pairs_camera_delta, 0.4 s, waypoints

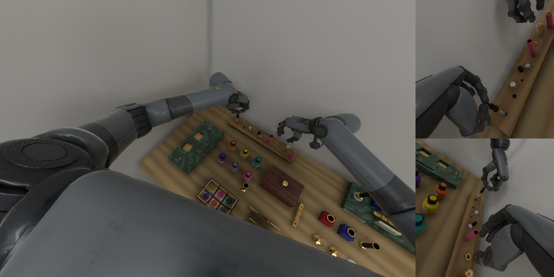R 338 -10 699, 1 49 87, -58 -71 41, 26, tips 17 25 123, 25 68 125, 6 68 124, -13 40 67. L 152 -133 802, 0 51 86, -93 31 -18, 0, tips 17 -38 108, 24 -53 109, 6 -45 64, -14 -43 57. Base. Head 20 60. Camera 728, 0 -50 -87

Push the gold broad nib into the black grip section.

R: position x=+0 y=+0 z=+0 grip=+1 thumb thumb_x=+0 thumb_y=+0 thumb_z=+0 index index_x=+0 index_y=+0 index_z=+0 middle middle_x=+0 middle_y=+0 middle_z=+1 ring ring_x=+0 ring_y=+0 ring_z=+0 | L: position x=+0 y=+4 z=+5 thumb thumb_x=+3 thumb_y=-5 thumb_z=-3 index index_x=+0 index_y=+4 index_z=-2 middle middle_x=+0 middle_y=+0 middle_z=+0 ring ring_x=+0 ring_y=-1 ring_z=+0 | base forward=+0 left=+0 turn_left=+0.0 | head pan=-0.1 tilt=-0.1
